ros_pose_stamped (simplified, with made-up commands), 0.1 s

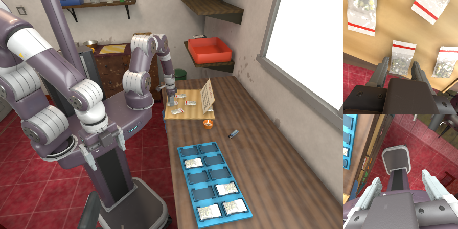R 260 -98 324, 0 0 -100, 0 -100 0, 94. L -108 555 28, 0 0 -100, 84 -54 0, 54. Base. Camera 696 -228 785, -57 55 -61, 72 69 -4
right_pose: {position: {x: 0.2605, y: -0.0978, z: 0.3239}, orientation: {x: 1.000, y: 0.000, z: 0.000, w: 0.001}}
right_gripper: {position: 0.0940}
left_pose: {position: {x: -0.1084, y: 0.5553, z: 0.0285}, orientation: {x: 0.878, y: 0.480, z: 0.002, w: 0.001}}
left_gripper: {position: 0.0539}
base: {forward: 0.0000, left: 0.0000, turn_left: 0.000}

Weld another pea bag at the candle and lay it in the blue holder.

right_pose: {position: {x: 0.2605, y: -0.0977, z: 0.3239}, orientation: {x: 1.000, y: 0.000, z: 0.000, w: 0.001}}
left_pose: {position: {x: -0.1087, y: 0.5555, z: 0.0228}, orientation: {x: 0.878, y: 0.480, z: 0.002, w: 0.000}}
